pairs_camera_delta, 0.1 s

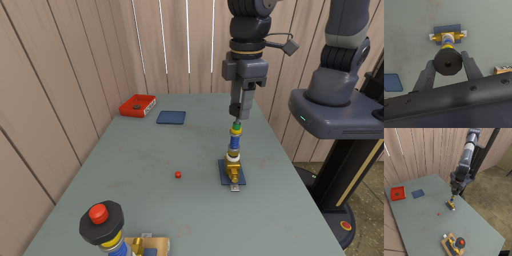R 114 -48 460, 3 83 56, 19 55 -82, 49. Base. Camera 444, -3 -83 -56

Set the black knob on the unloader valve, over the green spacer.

position x=+0 y=+2 z=+1 grip=-10 | base forward=+0 left=+0 turn_left=+0.0
